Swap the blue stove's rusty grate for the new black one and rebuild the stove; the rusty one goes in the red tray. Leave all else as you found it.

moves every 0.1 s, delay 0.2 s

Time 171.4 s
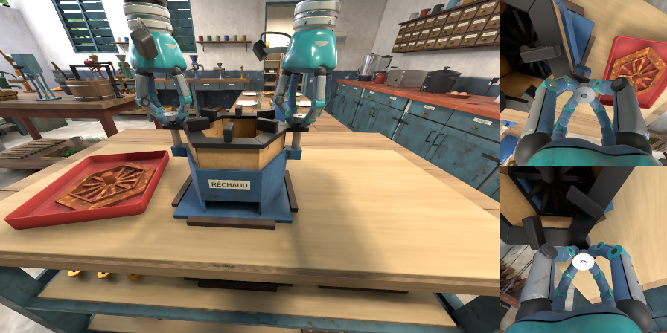C532 R522519327500600500599500514021t500482621i517500621m500517621r483500621e581453286 L461518331500600500445500416022t500519621i517500621m500483620r482500621e398469297 E506532

Rt500497500i503500500m500503500r497500500 L500501498t500503500i503500500m500497500r498500500
Rt500496500i503500500m500503500r497500500 Lt500504500i504500500m500497500r497500500
Rt500492501i508500501m500509501r492500501 Lt500507501i508500501m500492501r494500501
Ri508500501 L500498499500500500500t500505502i508500502m500491502r492500502
Ri507500501r493500501 L500498499t500504502i507500502r494500502
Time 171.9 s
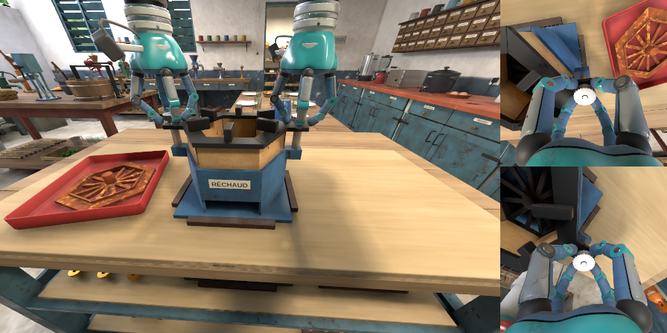C533 R522519327500600500597500476030t500478622i521500622m500521621r479500621e581452286 L462519331500600500417500444031t500524621i521500621m500479621r477500621e398469297 E506532

Rt500497501m500504501r496500501 Lt500502501
R500499499500488500500 L500498499500488500500
R500499499500466500500e500500500 L500498499500466500500t500501500m500498501
R500498499500451500500 L500499499501450500500i501500500
R500498499500446500500 L500499499501445500500
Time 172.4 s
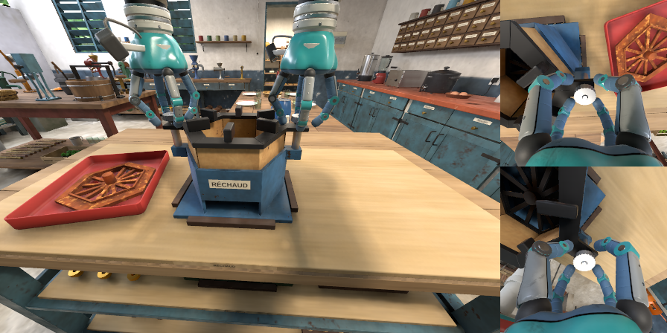C532 R522519327500600500599500490044t500471623i529500623m500529623r471500623e581453286 L462519331500600500426500433044t500529623i529500623m500471623r471500623e398469297 E506532

R500499499500444500500 L499498499500444500500
R500498499500444500500 L499498499500444500500
R500498499500445500500e502504500 L500499499500444500500
R500498499500445500500 L500499499501444500500
R500498499500445500500 L500498499501444500500
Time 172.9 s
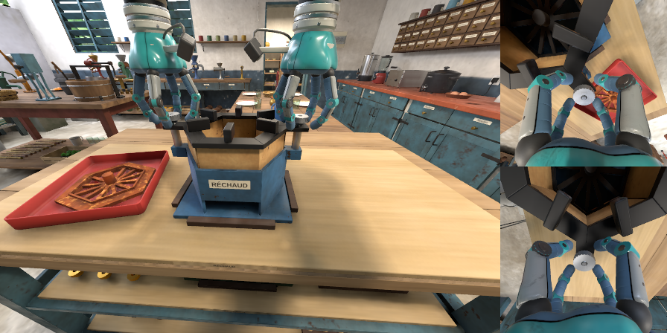C533 R522519327500600500561500579045t500471623i529500623m500529623r471500623e582456287 L462519331500600500519500402046t500529623i529500623m500470623r471500623e398469297 E506532

R500499499500444500500 L500498499500445500500
R500498499500445500500e500501500 L500498499500445500500
R499498499500445500500 L500498499500444500500
R499498499501445500500 L500498499501444501500
R500498499500444500500 L500498499501445501500
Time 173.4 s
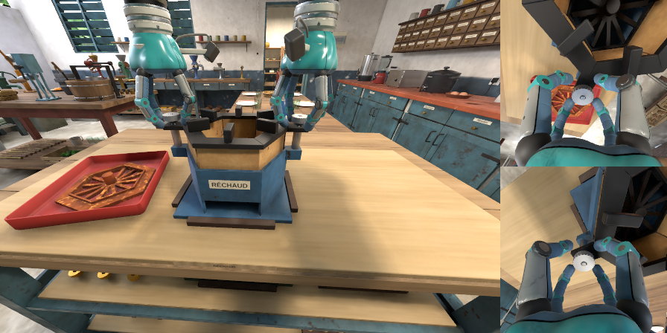C533 R522519327500600500463500593045t500471623i529500623m500529623r471500623e582458287 L462519331500600500595500468046t500529623i529500623m500470623r471500623e398470297 E506532

R501498499500444500500 L500498499500445500500
R500499499500445500500e500501500 L499499499500444500500
R499498499500445500500 L499499499501444500500e500498500
R500497499500445499500 L500498499501445500500
R500498499500445500500 L500498499501445500500
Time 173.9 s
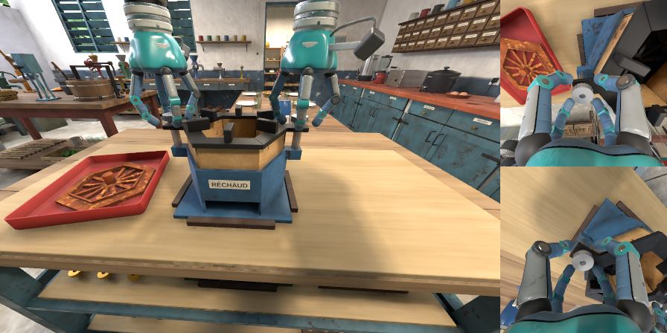C533 R522519327499600500401499515045t500471623i529500623m500529623r471500623e583460287 L461519331500600500576500565046t500529623i529500623m500470623r471500623e398470297 E506532

R500499499500445500500 L500499498500444500500
R500499499501445500500 L500498499500444500500
R500498499500444500500 L500498499500444500500
R500498499500444500500e500501500 L500498499500445500500
R500498499500445500500 L500498499500445501500
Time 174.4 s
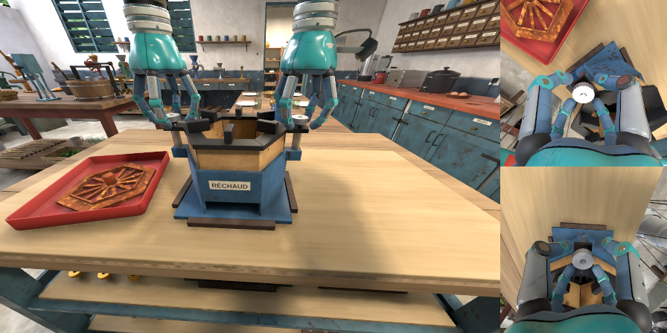C532 R522519326500600500437500422045t500471623i529500623m500529623r471500623e583462287 L461519331500600500481500598046t500529623i529500623m500470623r471500623e398470297 E506532

R500498499500445500500t500505500i496500500m500496500r504500500 L500499499501444501500t500496500i495500500m500506500r505500500
R500498499500445500500 L500499499501445500500
R500498499500444500500t500505500m500496500e499500500 L500498499500444500500t500496500r505500500
R499498499500445500500t500505500i496500500m500495500r504500500 L500498499500444500500t500496500i495500500m500506500r506500500e500498500
R500498499500458500500t500505500i496500500r504500500 L500498499501457500500t500496500i495500500m500506500r505500500
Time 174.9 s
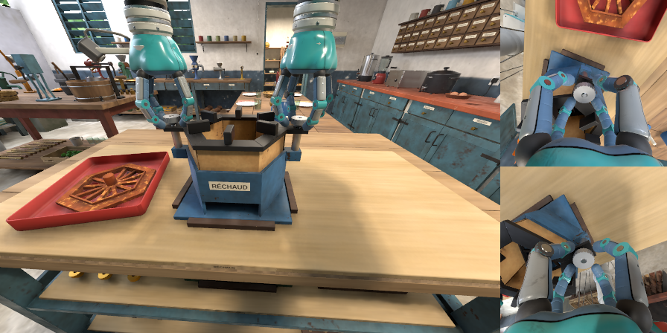C532 R522519327500600500535500406038t500475623i526500623m500526623r474500623e583464287 L461519331500600500406500534038t500526623i526500623m500474623r474500623e398471297 E506532

R500498499501479500500t500505500m500496500 L500498499501479500500t500496500m500506500r506500500
Rt500505500i496500500m500495500r504500500 L500500498t500496500i495500500m500506499r506500499
Rt500505500i496500500r504500500 Lt500496500i495500500m500506499r503500499
Rt500499500i496500500m500495500r504500500 Lt500498500i495500500m500506499r500500499
R500498498500500500500i501500501m500500499r504500501 Li499500499m500501499r502500499
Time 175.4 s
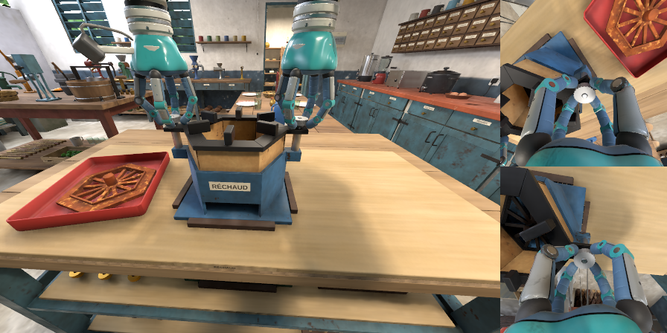C533 R522519327500600500575500434027t500481623i522500623m500521623r479500623e583463287 L462519331500600500401500484026t500521623i520500623m500481623r480500624e398470297 E506532

Ri501500500m500500499r504500500 Lt500490495i487500493m500514493r516500493
R500499498m500501500r502500500 L500498498t500483491i478500487m500523486r526500486
Rt500510496i486500494m500487495r512500494 Lt500482490i477500486m500525485r526500485
Rt500516493i478500489m500478490r519500489 Li476500486m500525484r527500484
Rt500513494i482500492m500483492r516500491 Lt500480489i474500484m500528482r529500482
Rt500514493i480500490m500481490r518500490 Lt500478488i471500481m500530479r532500479
R500498498500504500500t500517491i476500487m500476487r523500487 L500497498500504500500t500477486i470500479m500531477r533500477
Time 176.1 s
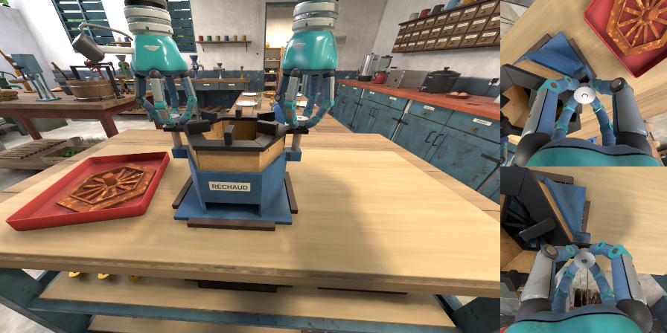C533 R522519326500600500575500434023t500481623i520500623m500518622r483500623e583463287 L462519330500600500401500485022t500519622i517500622m500484622r482500623e398470297 E506532

R500498498500523500500 L500497498500523500500
R500498498500543500500 L500497498499544500500
R500498498500553500500m500477487r522500487 L500497498499553500500t500480489i473500483m499528481r530500481
R500498498500555500500t500518490i474500485m500476485r523500485e499498500 L501497498500555500500t500484492i479500488m499523486r525500486
R501498498500555500500t500520488i472500482m500473482r526500482 L501497498500556499500m499523486
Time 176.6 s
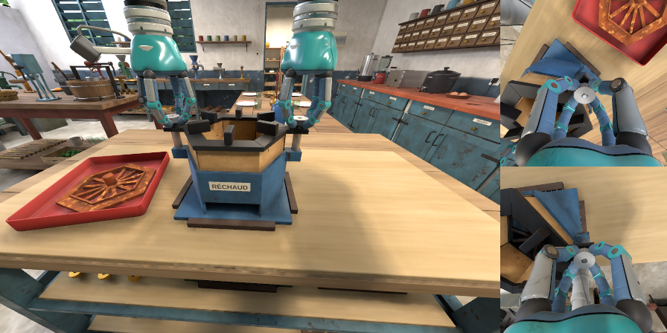C533 R522519326500600500549500413022t500482623i520500623m500517622r484500622e583463287 L461519330500600500402500519021t500519622i517500622m500484622r482500623e398470297 E506532

R501498497500556500500t500522487i469500480m500470480r529500480 L501497498500556499500t500483491i477500486m499524485r526500485
R501498497500556500500t500523486i468500479m500469479r530500479e499494500 L501497499500556500500t500480489i474500483m499527482r529500482
R500498497500555500500r530500478 L501497499500556500500t500478487i471500480m499530479r531500479
R500497497500555500500 L502497498500556500500t500477486i469500479m499531478r532500478
R500497496500555500500 L502497498500556500500m499531478
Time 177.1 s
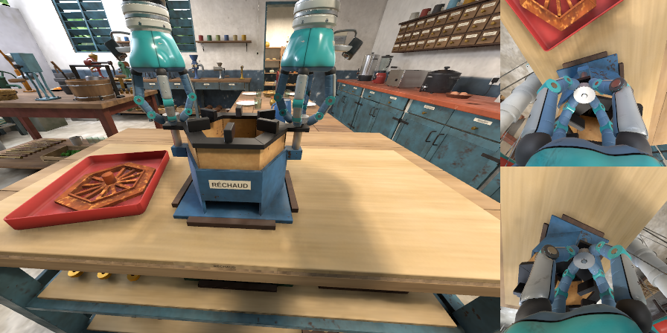C533 R522518327500600500451500413021t500482623i519500622m500517622r484500622e583461287 L461518330500600500466500594022t500519622i517500622m500484622r482500623e398469297 E506532

R500497496500556500500 L502497498500556499500m499531478
R500497496500555500500e499496500 L502497498500556499500
R499497496500555500500e500494499 L502497498500556499500
R499497496501555501500e499494500 L503497498500555500500
R499497496501555501500e499495500 L503497497500555500500
